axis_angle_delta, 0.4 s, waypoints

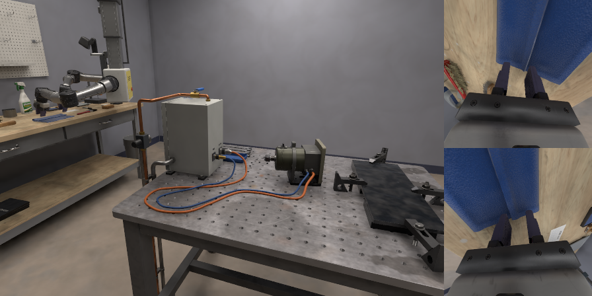R 441 130 61, 32 -18 -93, 80 -47 37, 30. L 538 298 60, 32 -18 -93, -81 46 -37, 30. Base. Camera -427 2515 443, -18 -93 -31, -98 19 0

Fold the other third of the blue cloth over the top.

right position: -6.9 4.0 0.6; rotation: 0.49 0.87 0.00 21.5; gripper: 4.4
left position: -7.0 4.1 0.6; rotation: 0.49 0.87 0.00 21.3; gripper: 4.4
base: 0.0 0.0 0.0
